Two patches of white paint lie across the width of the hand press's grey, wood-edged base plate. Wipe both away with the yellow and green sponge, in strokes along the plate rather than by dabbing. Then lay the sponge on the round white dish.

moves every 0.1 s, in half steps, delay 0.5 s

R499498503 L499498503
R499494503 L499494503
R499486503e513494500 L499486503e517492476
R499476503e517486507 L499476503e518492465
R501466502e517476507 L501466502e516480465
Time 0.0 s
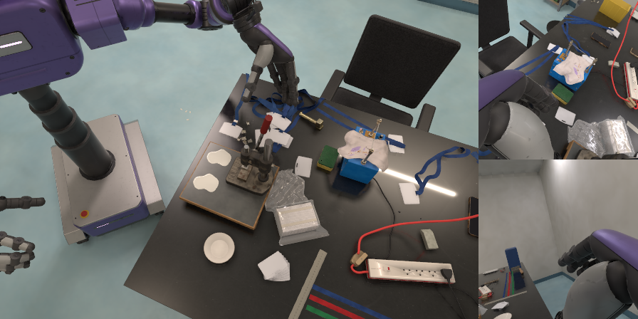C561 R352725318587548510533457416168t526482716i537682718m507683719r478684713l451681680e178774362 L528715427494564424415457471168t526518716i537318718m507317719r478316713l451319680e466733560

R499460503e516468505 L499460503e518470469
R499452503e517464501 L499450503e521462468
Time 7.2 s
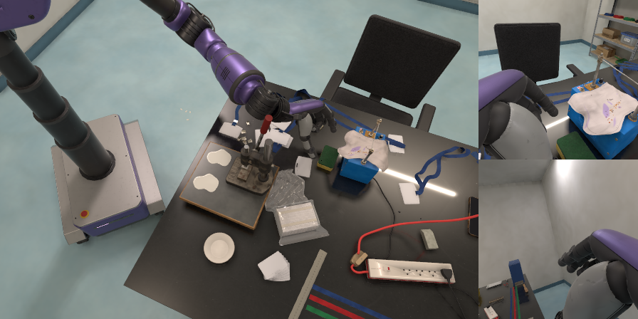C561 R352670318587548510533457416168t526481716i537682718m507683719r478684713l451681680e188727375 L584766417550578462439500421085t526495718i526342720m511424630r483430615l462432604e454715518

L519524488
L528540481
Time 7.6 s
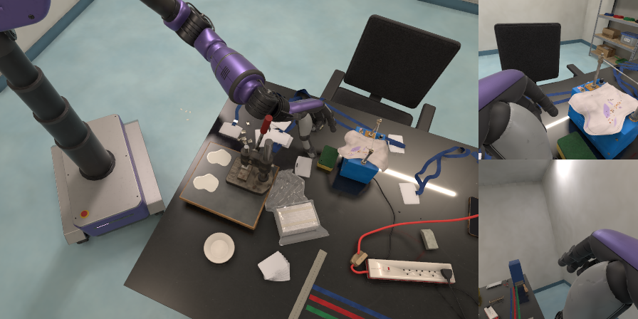C561 R352670318587548510533457416168t526481716i537682718m507683719r478684713l451681680e188727375 L583766417550578462439500421085t526495718i526342720m511424630r483430615l462432604e454715518

L513546489e507502443
L505540496499498498500e503504451
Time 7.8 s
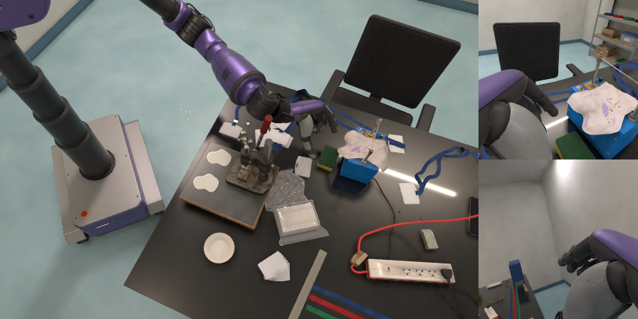C561 R352669318587548510533457416168t526481716i537682718m507683719r478684713l451681680e188727375 L585768416550578462439500421085t526495718i526342720m511424630r483430615l462432604e454715517

L502532499
L501518502
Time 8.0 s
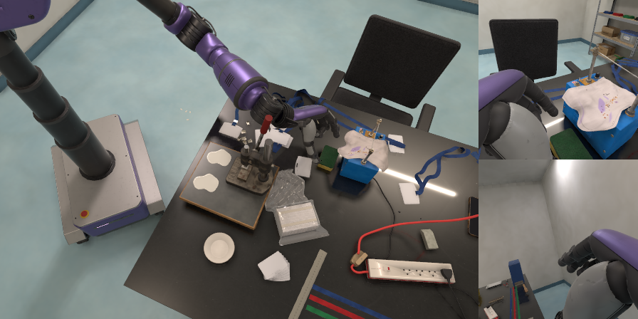C561 R352670318587548510533457416168t526481716i537682718m507683719r478684713l451681680e188727375 L589773413549578462439500421085t526495718i526342720m511424630r483430615l462432604e455715513

L499504503
L497498503
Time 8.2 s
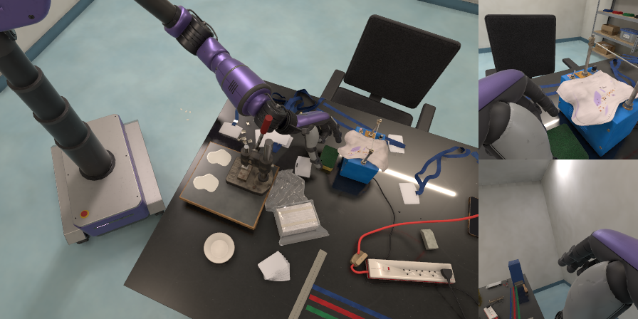C561 R352670318587548510533457416168t526481716i537682718m507683719r478684713l451681680e188727375 L592779411549578462439500421085t526495718i526342720m511424630r483430615l462432604e456715508

hold
hold
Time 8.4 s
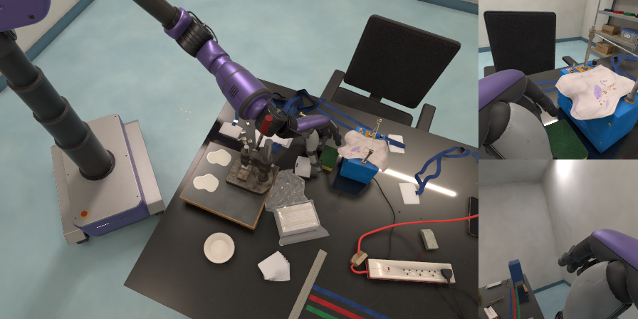C561 R352670318587548510533457416168t526481716i537682718m507683719r478684713l451681680e188727375 L592784411550578462440500420085t526495718i526342720m511424630r483430615l462432604e456716506

hold
Lt500494500i500507500
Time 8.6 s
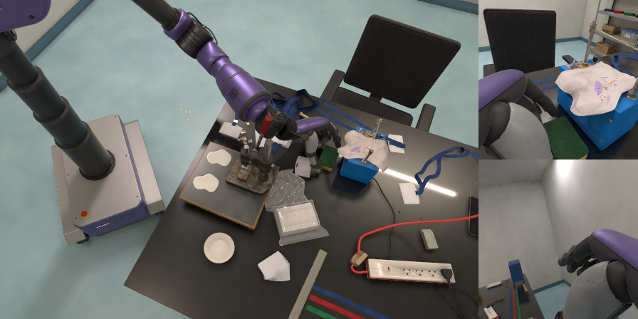C561 R352670318587548510533457416168t526481716i537682718m507683719r478684713l451681680e188727375 L593785410551577462440500420085t526495718i526342720m511424630r483430615l462432604e455716505

Lt500490500i500510500
Lt500490500i500510500
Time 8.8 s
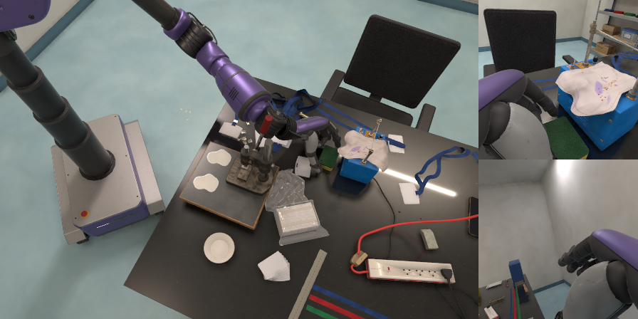C561 R352669318587548510533457416168t526481716i537682718m507683719r478684713l451681680e188727375 L592785411550578462440500420085t526495718i526342720m511424630r483430615l462432604e455716505

Lt500491500i500511500
Lt500491500i500511500
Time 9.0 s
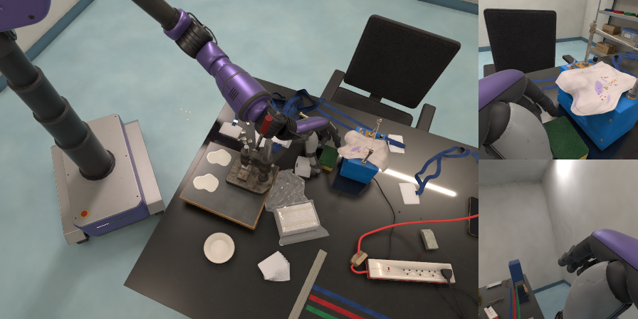C561 R352670318587548510533457416168t526481716i537682718m507683719r478684713l451681680e188727375 L592785410550578462440500420085t526495718i526342720m511424630r483430615l462432604e455716505

Lt500491500i500510500
Lt500491500i500505500
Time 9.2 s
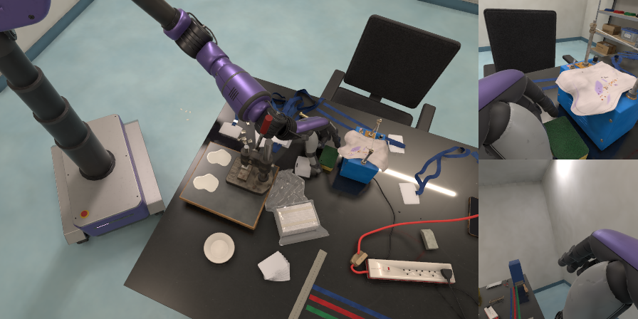C561 R352670318587548510533457416168t526481716i537682718m507683719r478684713l451681680e188727375 L592785410550578462440500420080t526492718i526346720m511424630r483430615l462432604e455716505

Lt500500499
Lt500497499i500507499m500500496r499499497l501500497
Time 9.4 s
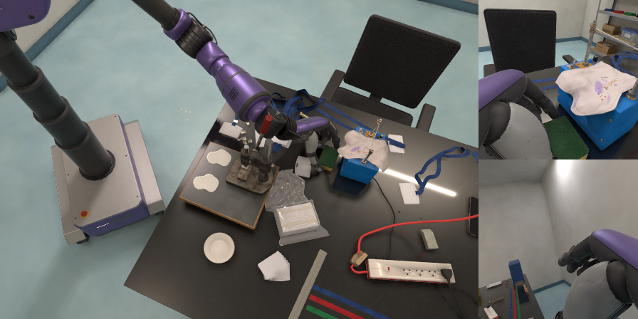C561 R352670318587548510533457416168t526481716i537682718m507683719r478684713l451681680e188727375 L592785410550578462440500420070t526485718i526353720m511424630r483430615l462432604e455716505

Lt500494499i500510499m500501494r500500495l501499495
Li501510499r500500495l502499495
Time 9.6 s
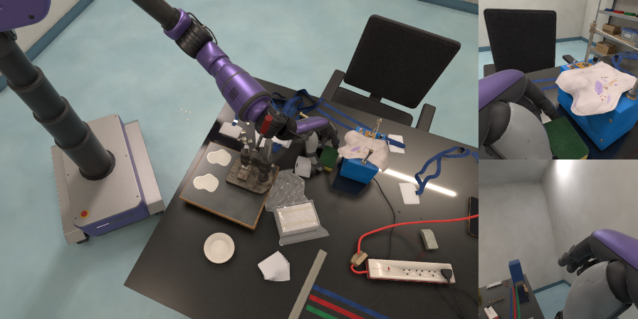C561 R352670318587548510533457416168t526481716i537682718m507683719r478684713l451681680e188727375 L592785411550578462440500420061t526480718i526360720m511424630r483430615l462432604e455716505

Lt501491500i501508499m501500494r500500495l501499496
L494490506i501508499m501500494r500499495l501499496
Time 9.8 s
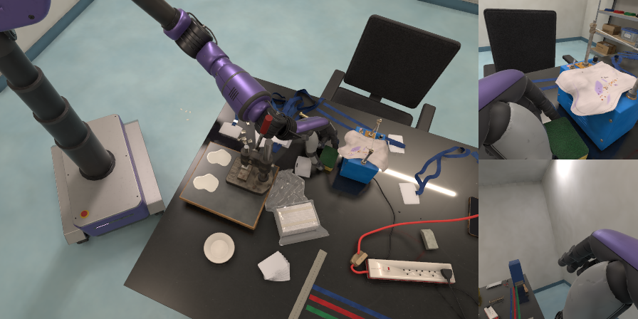C561 R352670318587548510533457416168t526481716i537682718m507683719r478684713l451681680e188727375 L592785410550578462440500420057t526476718i526362720m511424630r483430615l462432604e455716505

L481472514498502501500t500494500i500506500m500500494r500499495l501499496
L465456522496502501500t500496500i500504500m500500495r500499495l500499496
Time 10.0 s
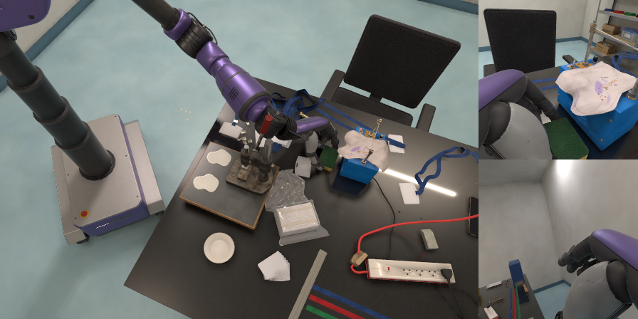C561 R352670318587548510533457416168t526481716i537682718m507683719r478684713l451681680e188727375 L592785411550578462440500420057t526478717i526364719m511424628r483429614l463431603e455716505

L450444528496502501500m500499496r499499496l500499497
L438442530m500498499r499498499l500500499e487502540
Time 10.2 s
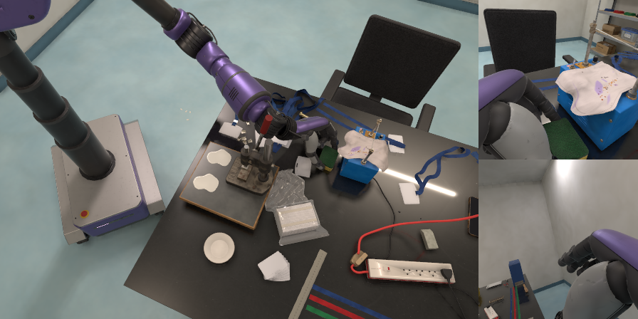C561 R352670318587548510533457416168t526481716i537682718m507683719r478684713l451681680e188727375 L592785411550578462440500420052t526475717i527368719m511425624r483430610l463431599e455716505

L428444531498502501500i500503500m500499503r499499502l500501502e484500543
L422448531497502503500t500497500m500500505r500500504l501501504e479504540
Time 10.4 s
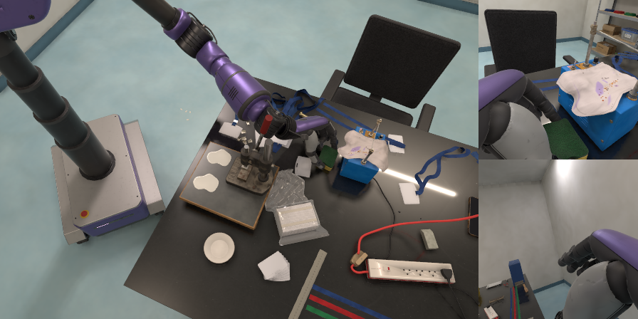C561 R352670318587548510533457416168t526481716i537682718m507683719r478684713l451681680e188727375 L591784411550578462440500420049t527473718i527370719m511425620r483429607l463430597e455717506

L416450533497502503500i500502500m500501506r500501505l501501504e475506535
L413454530m500500505r500501504l501501504e474506531
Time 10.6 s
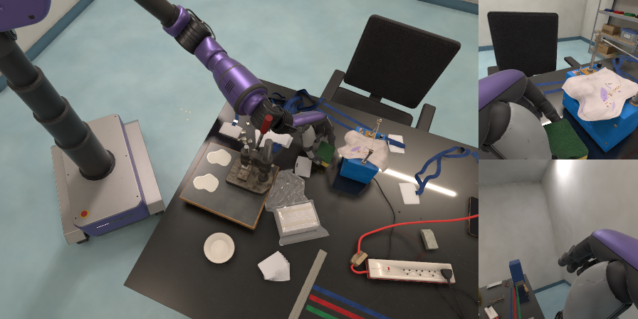C561 R352670318587548510533457416168t526481716i537682718m507683719r478684713l451681680e188727375 L587778414550577460439499421049t526473718i527370719m511425616r483429604l463429594e453717511

L412456526498502501500m500500504r500500504l501501503e474506525
L409460524m500500503r500500503l501501503e472510519
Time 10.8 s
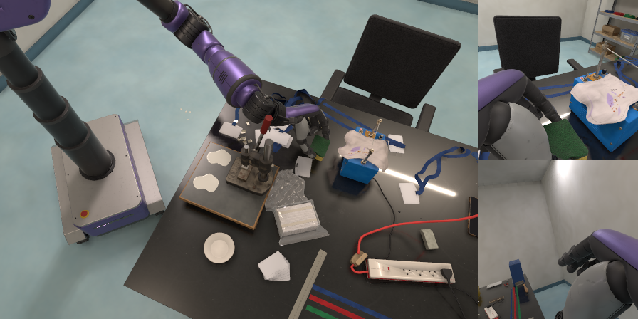C561 R352670318587548510533457416168t526481716i537682718m507683719r478684713l451681680e188727375 L579771417550577460439498421050t526473718i527370719m511423616r483428603l462429593e451717519

L407464523t500497500m500500503e473510515
L403468518r500500502e473510508
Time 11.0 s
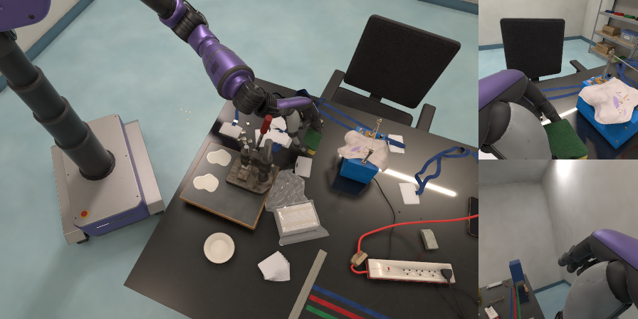C561 R352670318587548510533457416168t526481716i537682718m507683719r478684713l451681680e187727375 L570765420549577458438496421050t526473718i526370720m511424619r483428606l462430596e448717526

L404472514499500503500l500500501e475512501
L406478507m500500501e477516495
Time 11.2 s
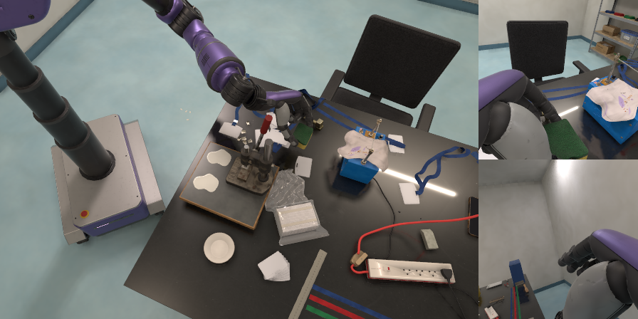C561 R352669318587548510533457416168t526481716i537682718m507683719r478684713l451681680e187727375 L560760424548576457438496422050t526473718i526369720m511424623r483429609l463431599e443717533

L408482502e479518488
L413488496501502502500e481518481
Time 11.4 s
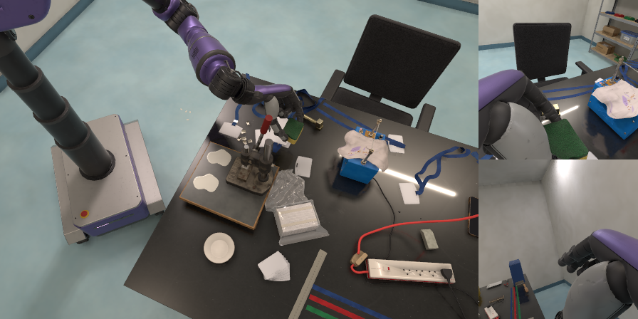C561 R352670318587548510533457416168t526481716i537682718m507683719r478684713l451681680e187727375 L550756426548576457438496422050t526473718i526369720m511424625r483429611l463431601e439718539

L415494489m500500501e485520471
L421502481e488524462
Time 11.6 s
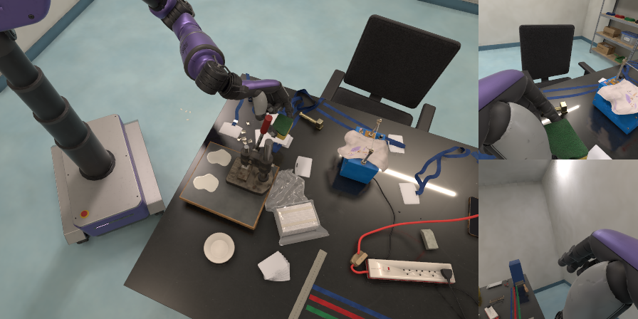C561 R352669318587548510533457416168t526481716i537682718m507683719r478684713l451681680e187727375 L539752428549576457438495422051t526474718i526369720m511424626r483429612l463431601e434718543

L427510475501500502500e489528451
L434518464r500501501e490530440
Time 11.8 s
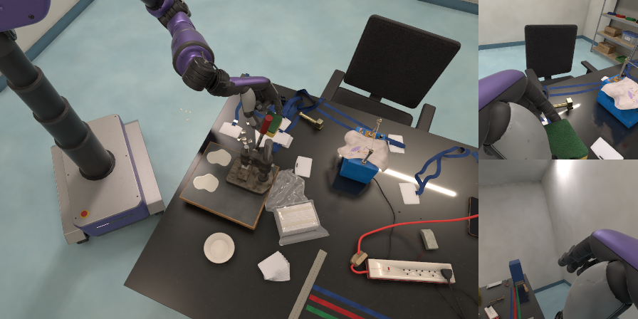C561 R352670318587548510533457416168t526481716i537682718m507683719r478684713l451681680e187727375 L529749429548576456438495422051t526474718i526369720m511424626r483429613l462431602e430719545

L437526455501500502500l501500501e489532432
L439538448503500501500e488534422
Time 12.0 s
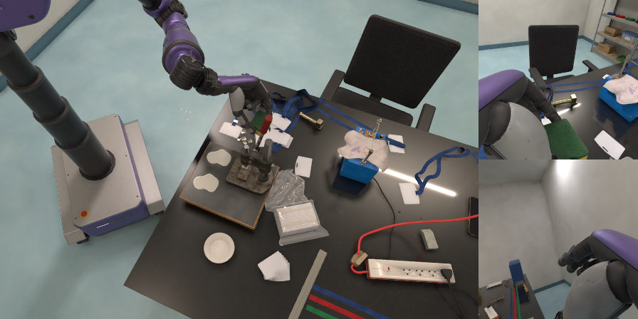C561 R352670318587548510533457416168t526481716i537682718m507683719r478684713l451681680e188727375 L519748428548576456437495422051t526474718i526369720m511424627r483429613l462431602e426721546

L442546441504500501500e486536416
L448546447504500501500e470536419
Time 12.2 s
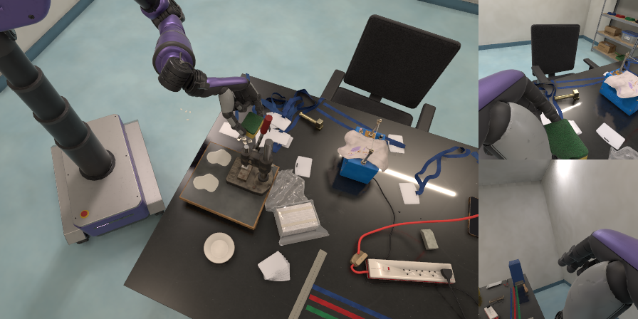C561 R352670318587548510533457416168t526481716i537682718m507683719r478684713l451681680e188727375 L511748426548576457437496422051t526474718i526369720m511424627r483429613l462431602e424722545

L456536466503500501500e450534434
L468520485501502502500e453526456
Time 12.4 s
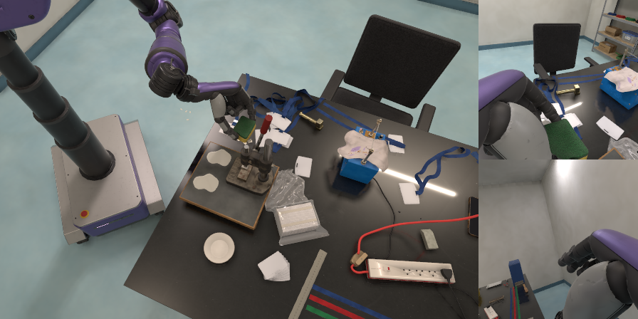C561 R352669318587548510533457416168t526481716i537682718m507683719r478684713l451681680e188727375 L504751422549576457438496422051t526474718i526369720m511424627r483429613l462431602e421725542

L484506497
hold
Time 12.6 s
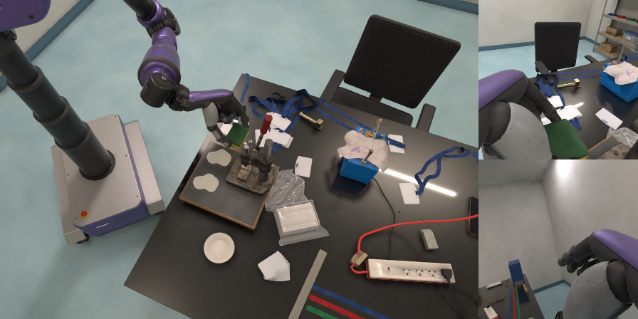C561 R352670318587548510533457416168t526481716i537682718m507683719r478684713l451681680e188727375 L497755416550577459439498421051t526474718i526369720m511424627r483430614l463432603e419728536

hold
hold
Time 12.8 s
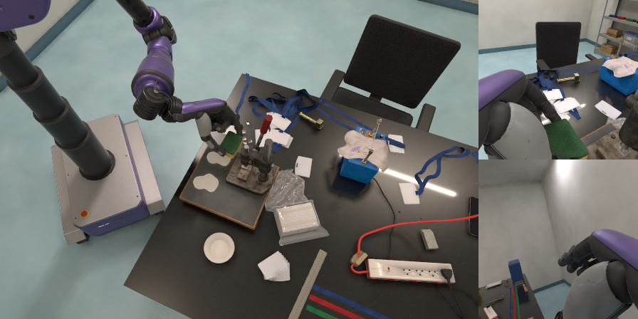C561 R352670318587548510533457416168t526481716i537682718m507683719r478684713l451681680e188727375 L492760410551577462439501420051t526474718i526369720m511424627r483430614l463432603e415732529

hold
L500516506493500504500e470510484
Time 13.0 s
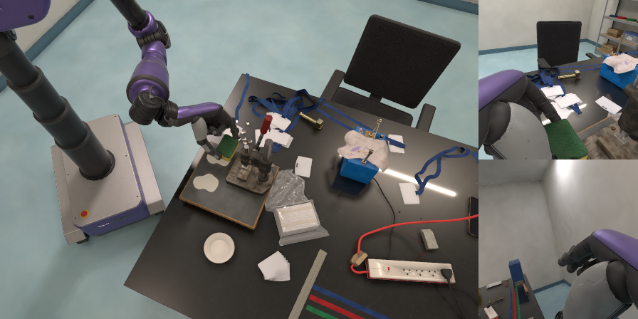C561 R352670318587548510533457416168t526481716i537682718m507683719r478684713l451681680e188727375 L489762409551578462439501421051t526474718i526369720m511424627r483430614l463432603e409735525

L502536508486500509500e441514491
L496542499485500507500e451512490
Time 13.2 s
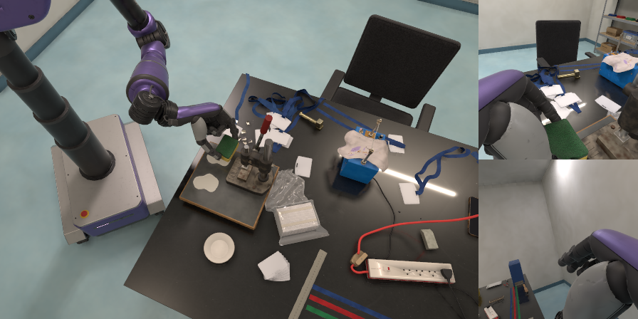C561 R352670318587548510533457416168t526481716i537682718m507683719r478684713l451681680e188727375 L489762409550578462439501421051t526474718i526369720m511424627r483430614l463432603e408735525

L488536489489500504500e475510481
L481522466494500500500e491514452
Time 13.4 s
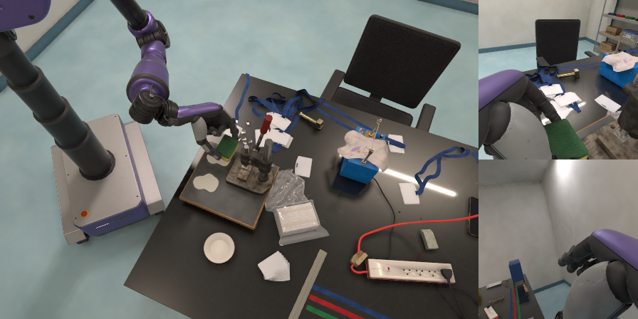C561 R352670318587548510533457416168t526481716i537682718m507683719r478684713l451681680e188727375 L489762409550578461439500421051t526474718i526369720m511424627r483430614l463432603e408735526

L476510449e505516429
L472500438e522514416
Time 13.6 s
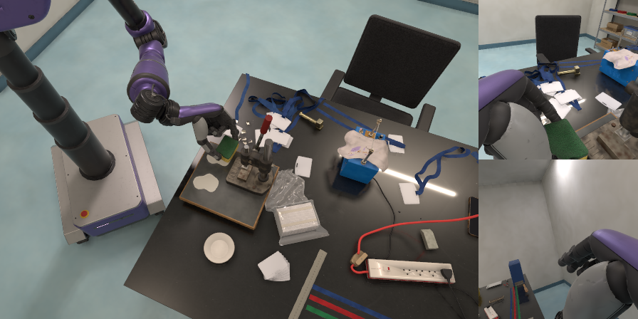C561 R352670318587548510533457416168t526481716i537682718m507683719r478684713l451681680e188727375 L489765409547578459439496421051t526474718i526369720m511424627r483430614l463432603e405735526

L471500436e520514412
L473500435e508514412
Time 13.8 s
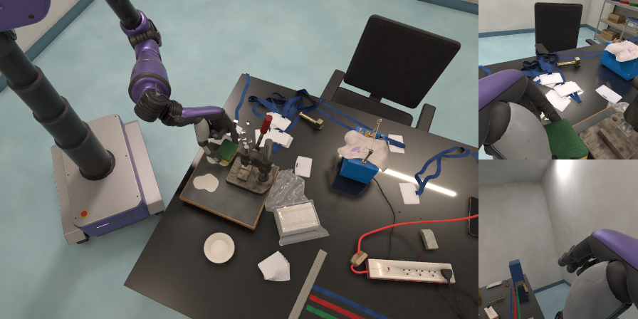C561 R352669318587548510533457416168t526481716i537682718m507683719r478684713l451681680e188727375 L488769408545577454439490422051t526474718i526369720m511424627r483430614l463431603e399736528

L471500434e500512412
L471498436e498508415
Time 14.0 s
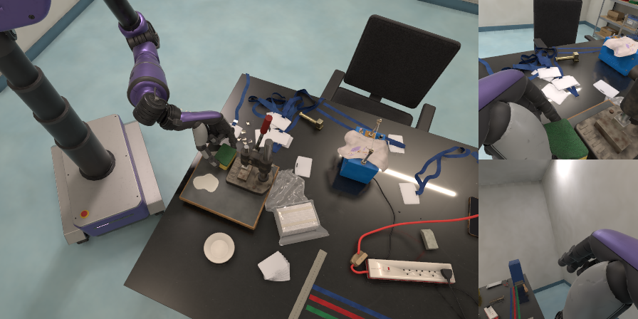C561 R352670318587548510533457416168t526481716i537682718m507683719r478684713l451681680e188727375 L486772403545576453438488422051t526474718i526369720m511424627r483430614l463431603e397737527

L471498434e496506415
L471498436e497504417
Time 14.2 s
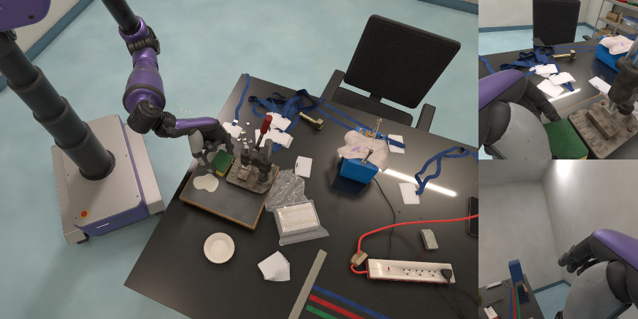C561 R352669318587548510533457416168t526481716i537682718m507683719r478684713l451681680e188727375 L483771396547575454439489422051t526474718i526369720m511424627r483430614l463431603e398738520

L469500436e495502418
L471498436e493500418
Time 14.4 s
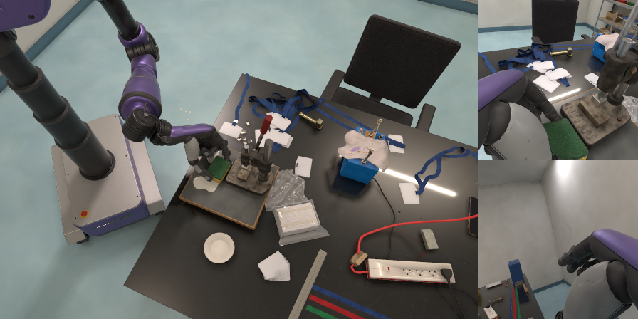C561 R352670318587548510533457416168t526481716i537682718m507683719r478684713l451681680e188727375 L480772389547576454439490421051t526474718i526369720m511424627r483430614l463431603e398739512

L471498436e493496418
L472498438e494494422
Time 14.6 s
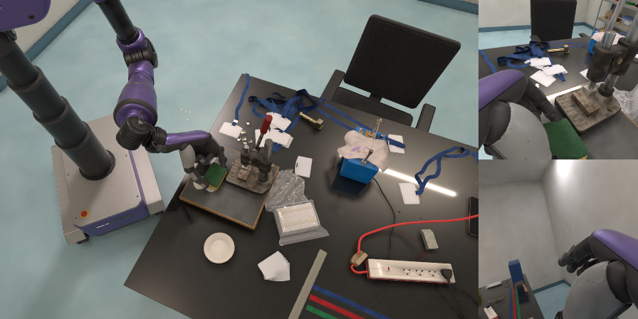C561 R352669318587548510533457416168t526481716i537682718m507683719r478684713l451681680e188727375 L477772381546576454439490421051t526474718i526369720m511424627r483430614l463431603e397740505

L472496444500502500500e495494424
L472490463509502495500e494492428
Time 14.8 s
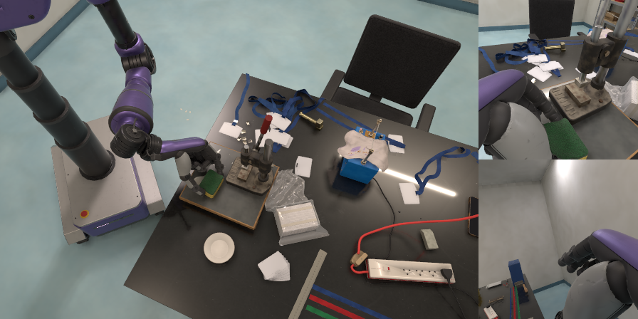C561 R352670318587548510533457416168t526481716i537682718m507683719r478684713l451681680e188727375 L474772374546576454439490421051t526474718i526369720m511424627r483430614l463431603e396741497

L474484485517502493500e485492438
L488486521518502492500
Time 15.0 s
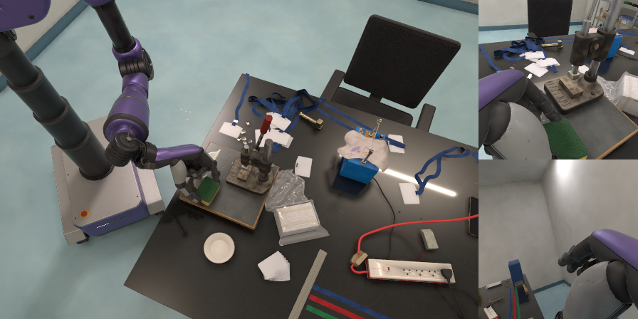C561 R352670318587548510533457416168t526481716i537682718m507683719r478684713l451681680e188727375 L471772366546576454439490421051t526474718i526369720m511424627r483430614l463431603e395741490

L504494553516502491500
L515506569512502492500
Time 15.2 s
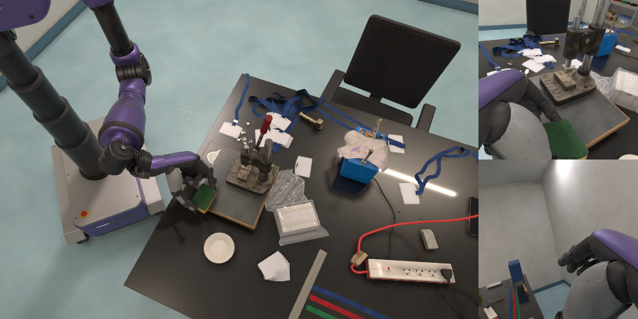C561 R352670318587548510533457416168t526481716i537682718m507683719r478684713l451681680e188727375 L468772359547576455439490421051t526474718i526369720m511424627r483430614l463431603e394741483

L520512571509500495500
L524510568
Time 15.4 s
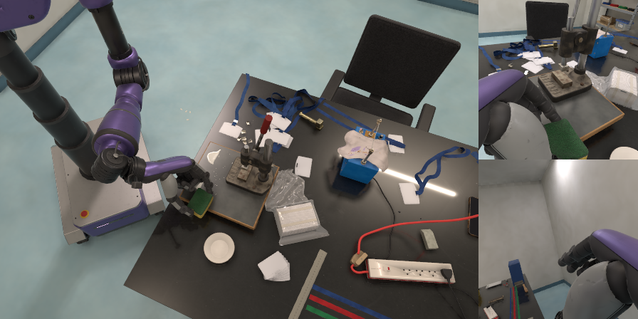C561 R352670318587548510533457416168t526481716i537682718m507683719r478684713l451681680e188727375 L465771356549577459439496421051t526474718i526369720m511424627r483430614l463431603e393740477

L525506566e520500538
L525502567e523498539
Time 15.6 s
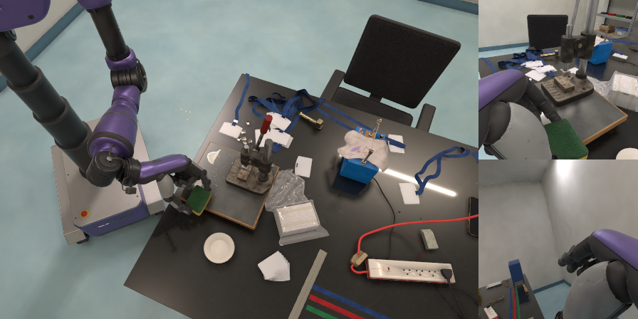C561 R352670318587548510533457416168t526481716i537682718m507683719r478684713l451681680e188727375 L464769359551578465439505421051t526474718i526369720m511424627r483430614l463431603e391740474

L531500570e520498538
L530500568e518498536
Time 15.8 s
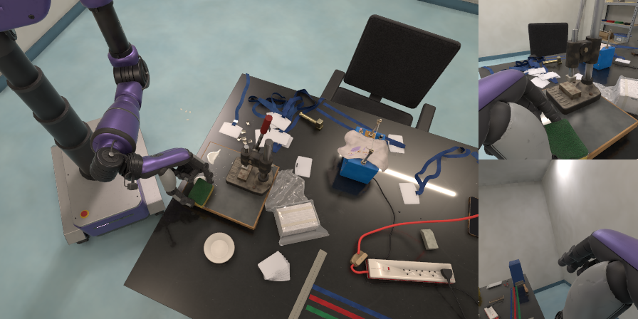C561 R352669318587548510533457416168t526481716i537682718m507683719r478684713l451681680e187727375 L466770367553579468438510422051t526474718i526369720m511424627r483430614l463431603e392741480

L528500569e516496537
L526500569503498497500e515494535
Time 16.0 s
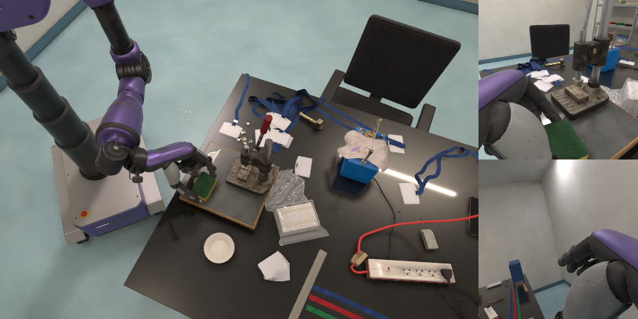C561 R352670318587548510533457416168t526481716i537682718m507683719r478684713l451681680e188727375 L469771374553579469438510422051t526474718i526369720m511424627r483430614l463431603e393741487

L526500569e515494535
L528500569e515494535
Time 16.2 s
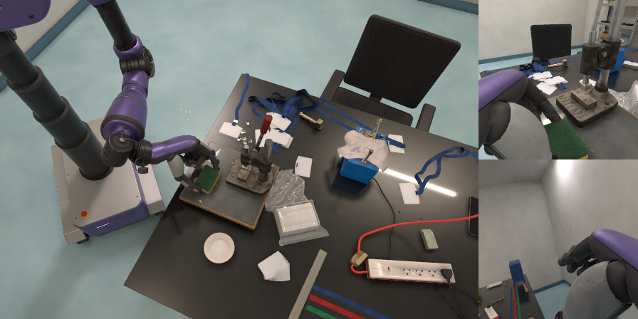C561 R352669318587548510533457416168t526481716i537682718m507683719r478684713l451681680e187727375 L472772382553579468438510422051t526474718i526369720m511424627r483430614l463431603e396741494

L530500568e498496532
L528500569e477498526
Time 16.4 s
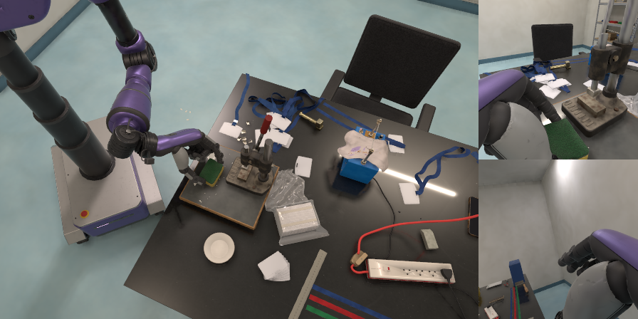C561 R352670318587548510533457416168t526481716i537682718m507683719r478684713l451681680e187727375 L475772389553579468438510422051t526474718i526369720m511424627r483430614l463431603e397741502

L525500567e477496526
L525500567e494492529
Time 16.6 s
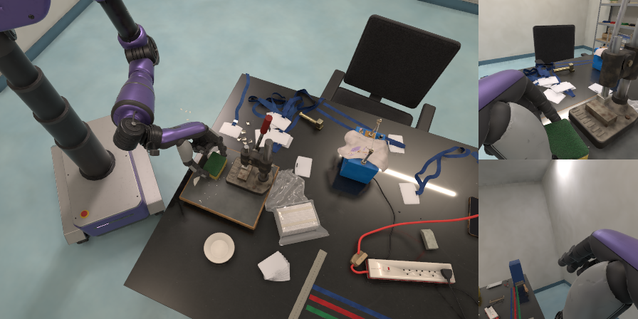C561 R352669318587548510533457416168t526481716i537682718m507683719r478684713l451681680e187727375 L478772396553579468438510422051t526474718i526369720m511424627r483430614l463431603e398740509

L525500567e506490532
L515496560496498501500e503490529
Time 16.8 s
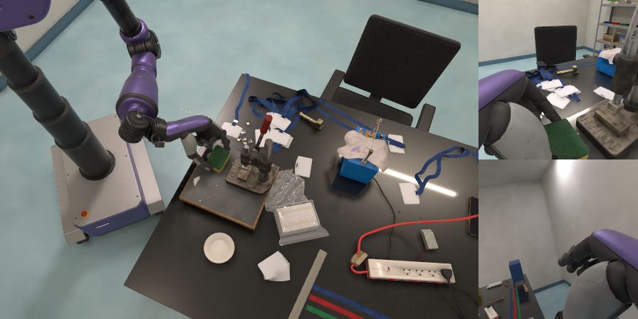C561 R352670318587548510533457416168t526481716i537682718m507683719r478684713l451681680e187727375 L481772404553579468438510422051t526474718i526369720m511424627r483430614l463431603e400739517

L502492547492498502500e497492524
L488488529487496504500e488498510
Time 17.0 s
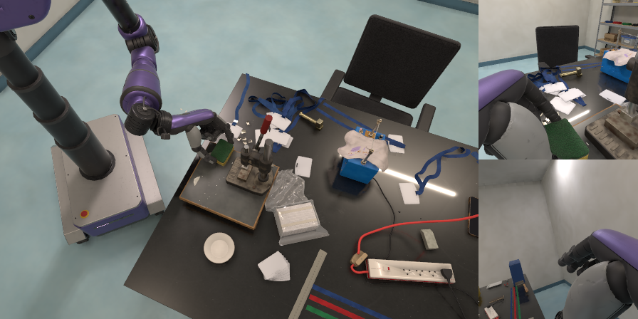C561 R352670318587548510533457416168t526481716i537682718m507683719r478684713l451681680e188727375 L485772411552579468438510422051t526474718i526369720m511424627r483430614l463431603e397738523

L475488508483496507500
L462494474485498507500e490516461
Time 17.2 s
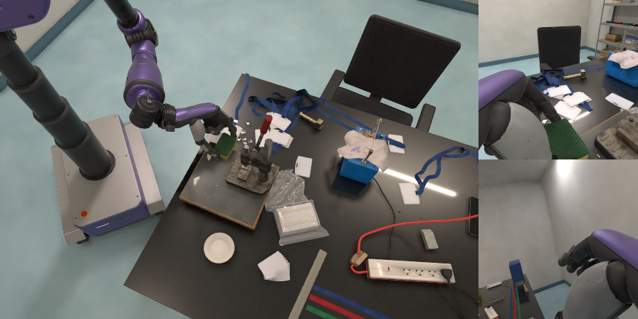C561 R352669318587548510533457416168t526481716i537682718m507683719r478684713l451681680e187727375 L487772418553579468438510422051t526474718i526369720m511424627r483430614l463431603e395736530

L453502444489498506500e507524437
L453506431491498505500e506528420
